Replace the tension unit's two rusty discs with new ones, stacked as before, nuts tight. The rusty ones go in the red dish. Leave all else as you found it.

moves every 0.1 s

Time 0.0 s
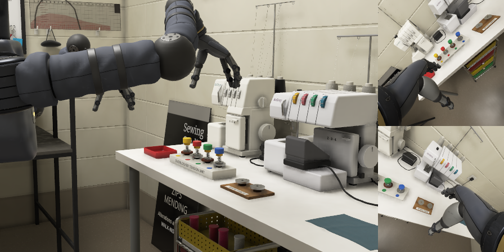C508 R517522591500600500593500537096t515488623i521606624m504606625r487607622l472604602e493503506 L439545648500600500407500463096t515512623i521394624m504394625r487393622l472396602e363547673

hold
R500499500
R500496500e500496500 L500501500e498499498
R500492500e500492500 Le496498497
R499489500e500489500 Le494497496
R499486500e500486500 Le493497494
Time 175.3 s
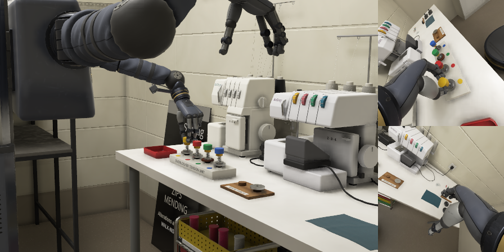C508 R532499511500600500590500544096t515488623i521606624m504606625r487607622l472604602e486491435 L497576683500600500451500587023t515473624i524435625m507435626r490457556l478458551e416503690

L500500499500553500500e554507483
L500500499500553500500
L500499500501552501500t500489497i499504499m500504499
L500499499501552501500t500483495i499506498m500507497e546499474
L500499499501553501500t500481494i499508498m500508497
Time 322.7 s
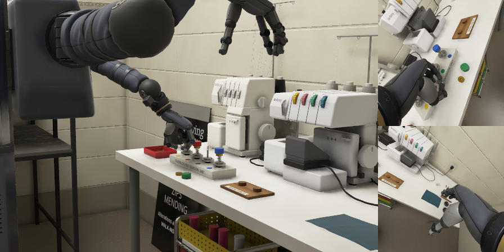C508 R532499511500600500590500543096t515488623i521606624m504606625r487607622l472604602e486491435 L492581650500600500401500515004t518468606i518443608m507456568r490458560l478460554e404501691

L539485505500486500500e532497496
L537489505500486500500
L532491505501488500500
L526494504501491500500
L520497503500493499500
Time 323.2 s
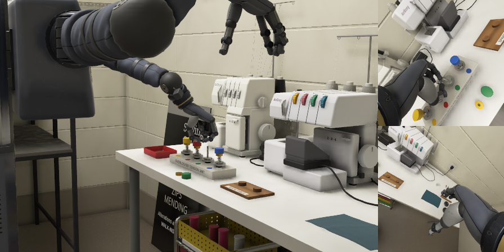C508 R532499511500600500590500544096t515488623i521606624m504606625r487607622l472604602e486491435 L512575653500600500400500491004t518468606i518443608m507456568r490458560l478460554e419501689

L514500502500495499500
L509502501500497500500
L504503501
L500503500
hold
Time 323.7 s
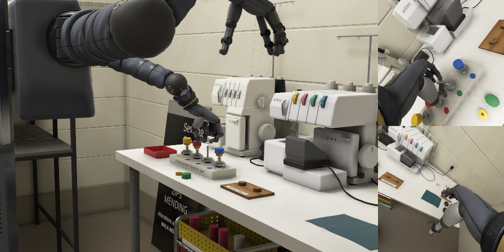C508 R532499511500600500590500544096t515488623i521606624m504606625r487607622l472604602e486491435 L515576653500600500401500487004t518468606i518443608m507456568r490458560l478460554e423502688

hold
hold
L501502501
L502503501
L501504501
L500504501
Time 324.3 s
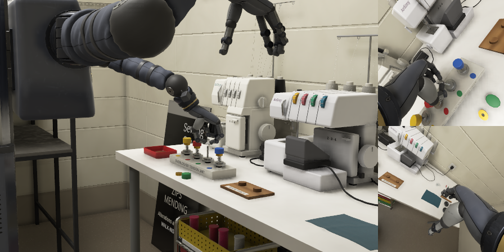C508 R532499511500600500590500544096t515488623i521606624m504606625r487607622l472604602e486491435 L515577654500600500401500487004t518468606i518443608m507456568r490458560l478460554e424503687

L500504500
L500503500
L500503500
L500502500
hold
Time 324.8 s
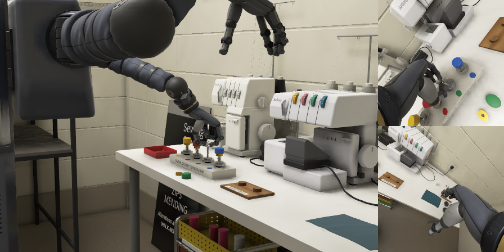C508 R532499511500600500590500543096t515488623i521606624m504606625r487607622l472604602e486491435 L515579654500600500401500487004t518468606i519443608m507456568r490458560l478460554e424504687

hold
L500504500
L500508500
L500513500
L500515501
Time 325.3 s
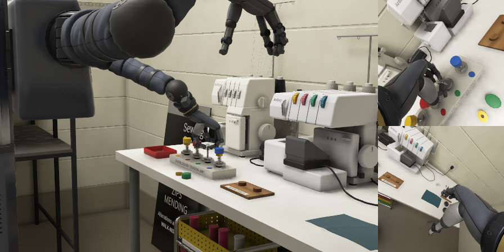C508 R532499511500600500590500543096t515488623i521606624m504606625r487607622l472604602e486491435 L515582654500600500401500487004t518468606i519443608m507456568r490458560l478460554e424506687

L500515501
L500512501
L500508501e503500499
L500504501e501499500
Le500501500
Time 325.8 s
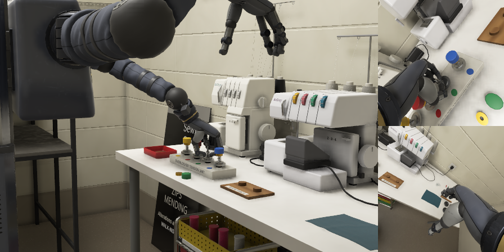C508 R532499511500600500590500544096t515488623i521606624m504606625r487607622l472604602e486491435 L515587654500600500401500487004t518468606i519443608m507456568r490458560l478460554e425508686

hold
hold
Lt499498499i501504497
Li500503498
Lt500499500i500501500
Lt500501500i500499500
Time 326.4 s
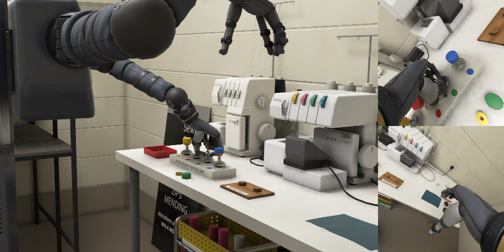C508 R532499511500600500590500544096t515488623i521606624m504606625r487607622l472604602e486491435 L515587654500600500401500487003t518468607i518443608m507456568r490458560l478460554e425508686

Lt500503500i500498500
Lt500504500i500497500
Lt500505501i500496500
L500500499t499508500i499489500m500500503r500500502l500500502
Lt499504499m500500505r500500503l500501504
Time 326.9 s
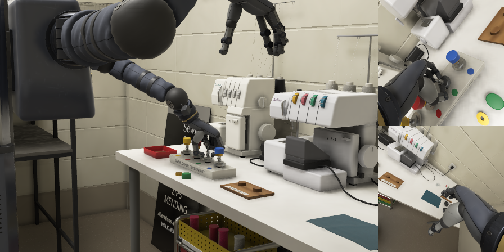C508 R532499511500600500590500544096t515488623i521606624m504606625r487607622l472604602e486491435 L515587654500600500401500487011t518473607i518439608m507456568r490458560l478460554e425508686

Lm500500505r500500503
Ll501501503
Lm500500502r500500502
L500496500
L500491500
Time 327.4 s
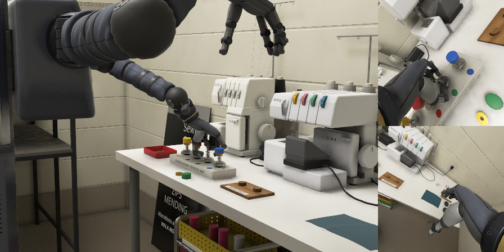C508 R532499511500600500590500544096t515488623i521606624m504606625r487607622l472604602e486491435 L515587654500600500401500487018t517476606i517430608m507456574r490458564l479461559e425508686

L500482500r500501501
L499476500
L496474498500501500500r500501501
L492476496500503500500r500501501e492486504
L484484491500507500500e487489505
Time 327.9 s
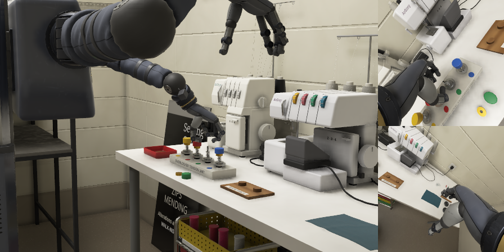C508 R532499511500600500590500544096t515488623i521606624m504606625r487607622l472604602e486491435 L514575653500600500401500489018t517476606i517430608m507456574r490460565l479461559e422502688

L475493486500511500500e481493506
L467499482500515500500e477496506
L463504479500516500500e477498505
L466515481500515500500
L473525485500512500500
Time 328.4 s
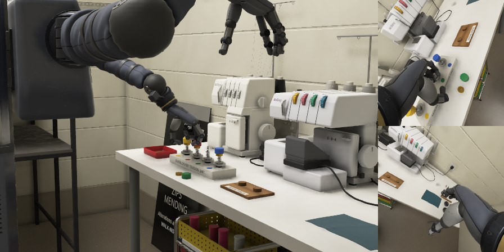C508 R532499511500600500590500544096t515488623i521606624m504606625r487607622l472604602e486491435 L497576643501600500401501514018t517476606i517430608m507456574r490460566l479461559e411501691

L482530490500508501500
L490530495499504501500
L496524498499502500500
L499517499
L500510499
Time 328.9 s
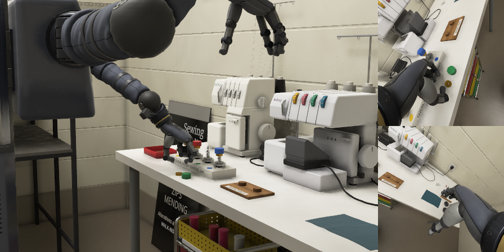C508 R532499511500600500590500544096t515488623i521606624m504606625r487607622l472604602e486491435 L492590640500600500403500522018t517476606i517430608m507456574r490460566l479461559e410507690

L500505500
hold
hold
L500500500
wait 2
L500503500
L500507500
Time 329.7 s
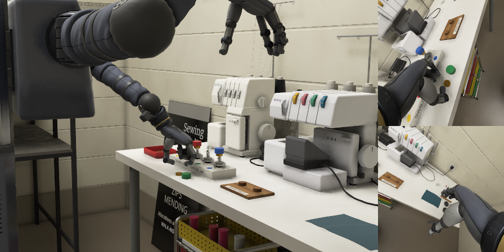C508 R532499511500600500590500544096t515488623i521606624m504606625r487607622l472604602e486491435 L492592640500600500402500522018t517476606i517430608m507456574r490460566l479461559e410508690

L500513499
L500516499
L500515500
L500512500
L501508500
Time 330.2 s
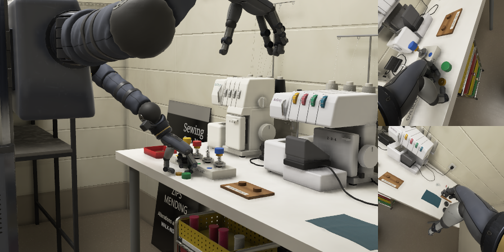C508 R532499511500600500590500544096t515488623i521606624m504606625r487607622l472604602e486491435 L492599640500600500402500522018t517476606i517430608m507456574r490460566l479461559e412513689

L500504500
L500501500
Li499500500
hold
Li499499500
Lt500496500i500504500
Lt500495500
Li500505500
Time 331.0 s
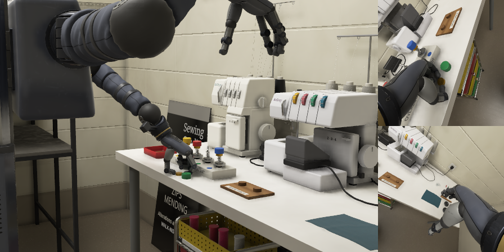C508 R532499511500600500590500544096t515488623i521606624m504606625r487607622l472604602e486491435 L492600640500600500402500522014t517473606i517433607m507456574r490460566l479461559e412513689

Li500505500
Lt500498500i500505500
Li500505500
Lt500501500i500500501
Lt500499499i500501499m500500499r500500499
Lt501497498i501502498m500500497r500500497l500500497
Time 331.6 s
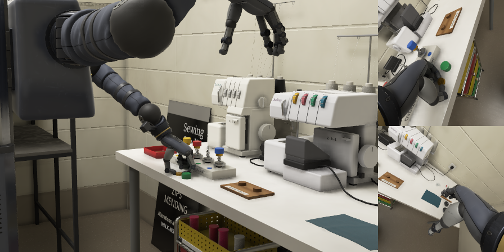C508 R532499511500600500590500544096t515488623i521606624m504606625r487607622l472604602e486491435 L492600640500600500402500522010t517471606i518438608m507456574r490460566l479461559e412513689

L500500500
L500499500t500497499i500504499m500500497r500500497
Lm500500497r500500497l501499498
Lm500500497r500500497l501499498
Li501505498m500500497r500500497l500499498
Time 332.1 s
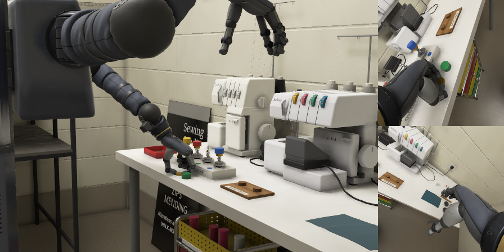C508 R532499511500600500590500544096t515488623i521606624m504606625r487607622l472604602e486491435 L492600640500600500402500522007t518469606i518438608m507456569r490460561l479460555e412513689

hold
L500499500m500500497r500499498l500499498
L500497500
L500494500e502494501
L500489500t500499499r499499499
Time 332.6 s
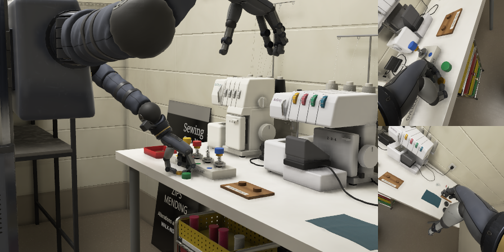C508 R532499511500600500590500544096t515488623i521606624m504606625r487607622l472604602e486491435 L492598640500600500402500522007t518469606i518438608m507456565r491459558l479459553e412512689

L500483500
L500474500
L501466501
L506459503500497500500
L511457506500495500500
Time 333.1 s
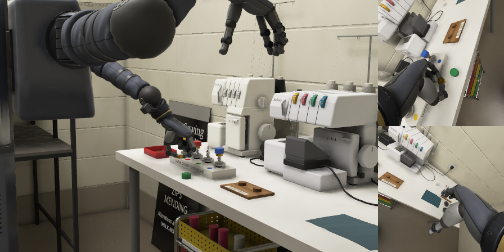C508 R532499511500600500590500544096t515488623i521606624m504606625r487607622l472604602e486491435 L493585641501600500402501521008t518469606i518438608m507456565r490459558l479459553e409504691

L520464512500491501500e509480500
L528474516500487501500
L533486519500485500500
L534496519500485500500
L529504517500487500500
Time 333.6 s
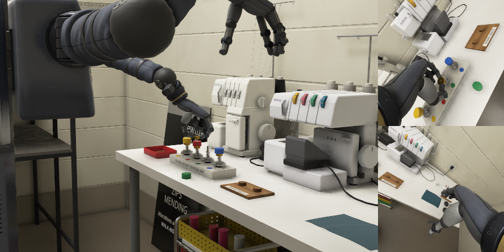C508 R532499511500600500590500543096t515488623i521606624m504606625r487607622l472604602e486491435 L508571649500600500400500498008t518469606i518438608m507456565r490459558l479459553e417499690

L523507513500490500500
L514510508501494499500
L507511504501497499500
L502509502
L500505501500499500500
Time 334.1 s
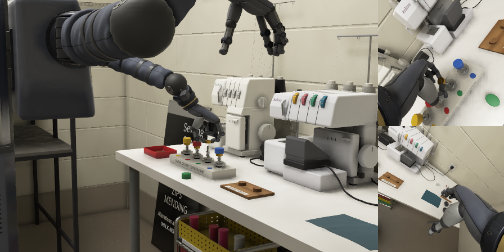C508 R532499511500600500590500544096t515488623i521606624m504606625r487607622l472604602e486491435 L515576654500600500401500487008t518469606i518438608m507456565r490459558l479459553e423502688

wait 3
L500500500
hold
hold
L500501500
L500503501
L500504501
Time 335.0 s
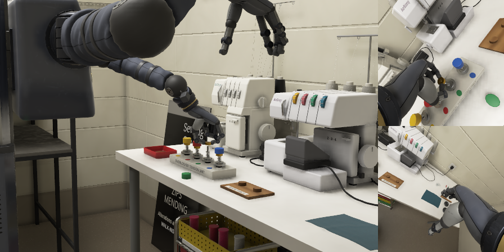C508 R532499511500600500590500544096t515488623i521606624m504606625r487607622l472604602e486491435 L515577654500600500401500486008t518469606i518438608m507456565r490459558l479459553e423503688

L500504500
L500503500
L500503500
L500503500
L500503500
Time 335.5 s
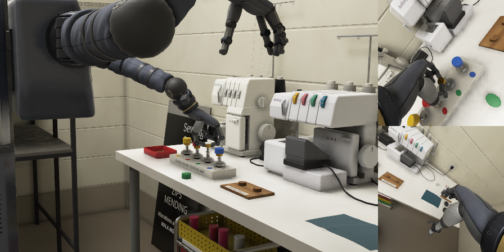C508 R532499511500600500590500544096t515488623i521606624m504606625r487607622l472604602e486491435 L515579654500600500401500486008t518469606i518438608m507456565r490459558l479459553e423504687

hold
Lt499499499m500499499r500499499
hold
hold
L500502500
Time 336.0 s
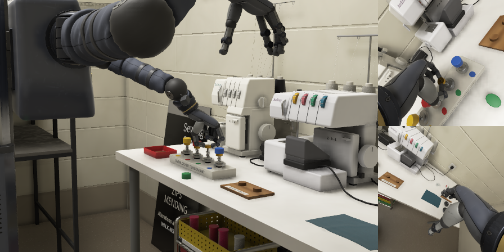C508 R532499511500600500590500544096t515488623i521606624m504606625r487607622l472604602e486491435 L515580654500600500401500486008t518470606i518438608m507455564r490458557l479459552e424504687

L500505500
L500507500e503500499
L500507500
L500505500
L500504500
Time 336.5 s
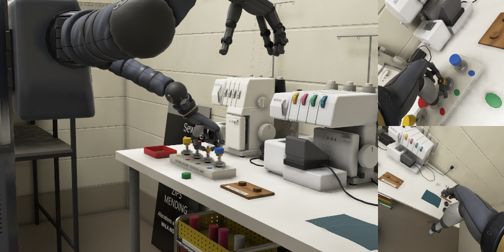C508 R532499511500600500590500544096t515488623i521606624m504606625r487607622l472604602e486491435 L515583654500600500401500486008t518470606i518438608m507455564r490458557l479459552e424505687

hold
hold
hold
Li500504498
Lt500499500i500501500
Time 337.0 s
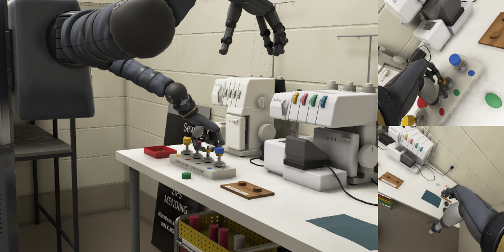C508 R532499511500600500590500544096t515488623i521606624m504606625r487607622l472604602e486491435 L515583654500600500401500487008t517470606i518438608m507455564r490458557l479459552e424505687

Lt500501500i500499500
Lt500503500i500498500
Lt500504501i500497500
Lt500505501i500496500
Lt499504500i499494500m500501504r500501504l500502502
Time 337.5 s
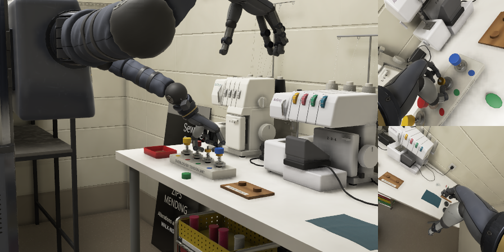C508 R532499511500600500590500544096t515488623i521606624m504606625r487607622l472604602e486491435 L515583654500600500401500486014t518474607i518435608m507455564r490458557l479459552e424505687

Lm500501507l501502503
Lm500501507l500501506
Lm500500505r500500502
L500499500m500500503r500500502
L500497500r500500502
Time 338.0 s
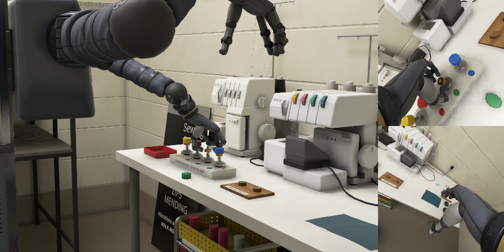C508 R532499511500600500590500544096t515488623i521606624m504606625r487607622l472604602e486491435 L515583654500600500401500487018t517476606i517430608m507456573r490459562l478461559e425505687

L500493500m500500501r500500502l501500501
L499486500r500500502
L499481500r500500502
L500479500
L500480500r500501501
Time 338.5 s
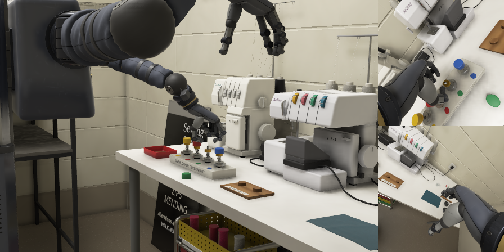C508 R532499511500600500590500544096t515488623i521606624m504606625r487607622l472604602e486491435 L515574654500600500401500486018t517476606i517430608m507456574r490459565l479461560e423502688

L500485500r500501501
L500490500
L500495500
hold
L500500500
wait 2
Lt501502504i500496506m499500505
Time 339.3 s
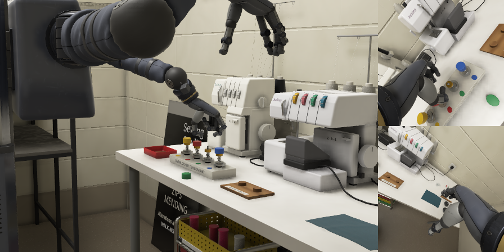C508 R532499511500600500590500544096t515488623i521606624m504606625r487607622l472604602e486491435 L515571654500600500401500486018t517476606i517430608m507456574r490460566l479461560e422500688

Lt501511514i501485515m498496523
Lt500524517i503473516m498473543
Lt499531511i504474509m501448543
Li505483501m501445526
Lt498511499i504492499m501466506
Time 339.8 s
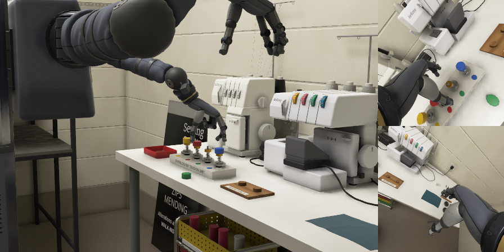C508 R532499511500600500590500544096t515488623i521606624m504606625r487607622l472604602e486491435 L515571654500600500401500486089t517508624i521398625m506410625r490460566l479461560e422500688

Lt499504499m501484500
hold
hold
L499499498500499500500t500492501i500504501m500505500
L497498496500498500500t500489501i500512501m500512500
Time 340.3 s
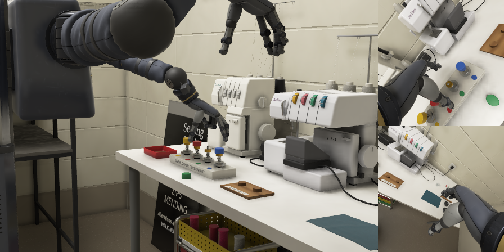C508 R532499511500600500590500544096t515488623i521606624m504606625r487607622l472604602e486491435 L515571654500600500401500486096t516510624i523395625m507395625r490460566l479461560e422500688

L493499491500496500500t499486501i500513501m500512500
L489502486500494500500t499488500i500511500m500512500
L486505482500491500500t500488500i500511500m500512500e503503499
L483507478500489500500t500488500i500511500m500512500
L480509473500487500500t500488500i500511500m500512500
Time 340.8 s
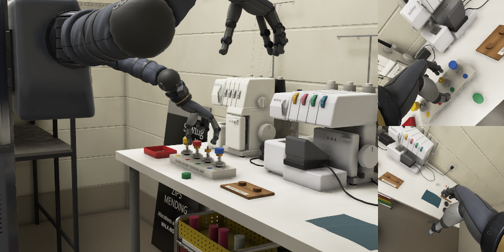C508 R532499511500600500590500544096t515488623i521606624m504606625r487607622l472604602e486491435 L509572646500600500404500473059t515489625i523416626m507416625r490460566l479461560e423502688

L478511470500486500500t500501500i500502500m500503500
L479513471500487500500t501487498i500506499m500506498r500500499l500500499
L481515475500488500500t500499500i500504500m500504500r500499500l500501500
L486519482500491501500t500497500i500505500e513515492
L491520489500495501500t501485497i500509499m500508499r500500499l500500499e510512493
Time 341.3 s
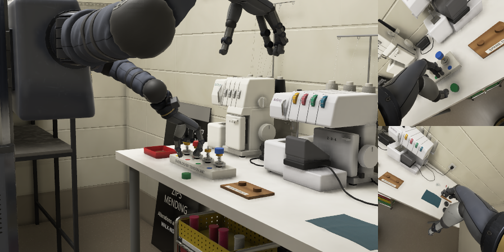C508 R532499511500600500590500544096t515488623i521606624m504606625r487607622l472604602e486491435 L499580632500600500412500452042t515481624i523425625m506425625r490459566l479461559e430511684

L496518495t500499500i500501500m500501500r500501500l500499500e505510495
L498513498500499500500t500503500r500500501e502508497
L499508499r500500501l500500501e501505498
L500504499e501502499
L500501500m500499500
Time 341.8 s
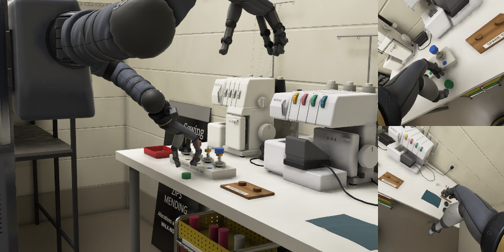C508 R532499511500600500590500544096t515488623i521606624m504606625r487607622l472604602e486491435 L497586630500600500414500450039t515480624i523426625m506426625r490460566l478461560e432515682

L500501500
hold
L500500500
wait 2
L500503500
L501507500
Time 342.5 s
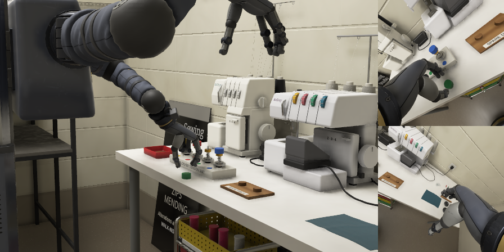C508 R532499511500600500590500544096t515488623i521606624m504606625r487607622l472604602e486491435 L498587630500600500413500450040t515480624i523426625m507425625r490460566l478461560e432515682

L501512500
L500515500
L500515500
L500512500
L500507500
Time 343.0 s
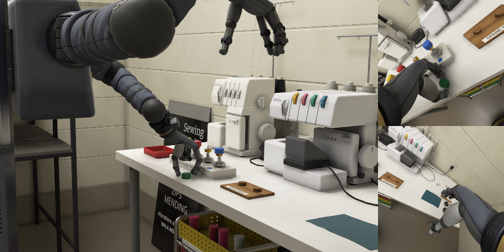C508 R532499511500600500590500543096t515488623i521606624m504606625r487607622l472604602e486491435 L498593630500600500413500450040t515480624i523426625m507425625r490460566l478461560e432519681

L500503500
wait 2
L500500500
hold
Lt500497500i500504500m500504500
Lt500496500i500505500m500505500
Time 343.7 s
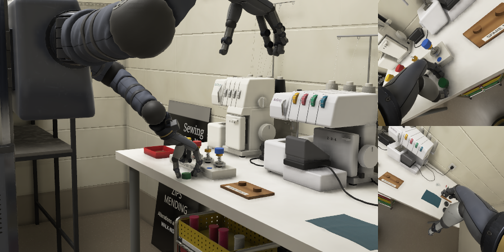C508 R532499511500600500590500544096t515488623i521606624m504606625r487607622l472604602e486491435 L498595630500600500413500450037t515479624i523428625m507428625r490460566l478461560e432519680

Lt500496500i500505500m500505500
Lt500497500i500505500m500505500
Lt500497500i500505500m500505500
Li500505500m500505500
Lt500497500i500505500m500505500
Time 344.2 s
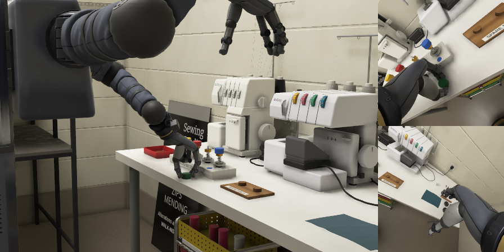C508 R532499511500600500590500544096t515488623i521606624m504606625r487607622l472604602e486491435 L498595630500600500413500450026t515476624i523435626m507435625r490460566l478461560e432519680

Lt500501500i500503500m499500500
Lt500494499i500503499m500502499r500500499l501500499
Lt501487497i499505498m500505498r500500497l501500497
Lt501482496i499507498m500508497
Li499507498r500500497l501500497
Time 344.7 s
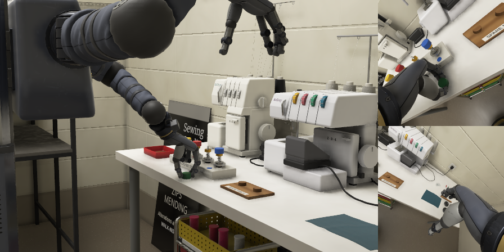C508 R532499511500600500590500544096t515488623i521606624m504606625r487607622l472604602e486491435 L498595630500600500413500450022t515473624i523436626m506436625r490460563l479461557e432519680

Lt501483496i499509497m499508497r500500497l501500498
Lt501484496i499510497r500500497l500500498
Lr500500497l500500498
Lr500500497l500500498
L500496500
